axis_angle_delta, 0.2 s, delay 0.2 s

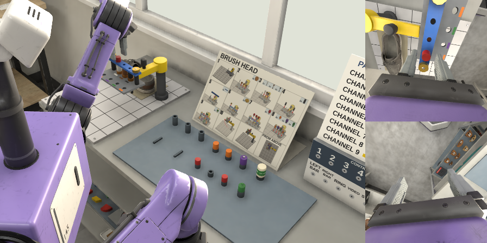R 380 -188 334, 0 0 -100, 0 100 0, 94. L 109 764 274, 0 0 -100, -71 -71 0, 41. Base. Camera 398 -591 1001, -3 79 -61, 100 3 0

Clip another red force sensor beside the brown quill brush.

right position: 0.0 -0.1 0.0; rotation: 0.99 -0.03 0.16 0.1
left position: 5.2 -5.7 2.6; rotation: 0.92 -0.35 -0.17 0.1
base: 0.0 0.0 0.0
